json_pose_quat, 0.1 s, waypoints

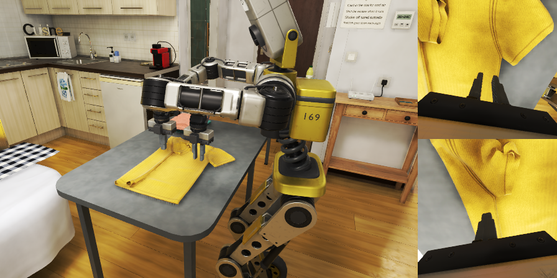R 489 -61 52, 0 -1 -100, -99 11 0, 0. L 316 -19 51, 0 -1 -100, -98 20 0, 21. Base. Camera 45 860 545, 23 -88 -41, -97 -26 2
{"right": {"position": [0.489, -0.061, 0.052], "rotation": [0.005, 0.668, -0.744, 0.003], "gripper": 0.000}, "left": {"position": [0.316, -0.019, 0.051], "rotation": [0.003, 0.631, -0.775, 0.001], "gripper": 0.021}, "base": [0.000, 0.000, 0.000]}

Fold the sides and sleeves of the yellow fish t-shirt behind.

{"right": {"position": [0.488, -0.055, 0.026], "rotation": [0.000, 0.675, -0.738, -0.001]}, "left": {"position": [0.317, -0.015, 0.027], "rotation": [0.003, 0.631, -0.776, 0.001]}}
